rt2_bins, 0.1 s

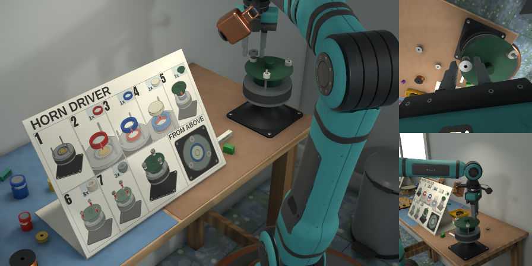R 426 -179 181, 0 0 -100, -74 -67 0, 34. Base. Camera -501 712 818, 65 -50 -58, -61 -79 0

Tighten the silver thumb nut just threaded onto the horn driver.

0 128 128 128 128 128 128 226 128 128 128
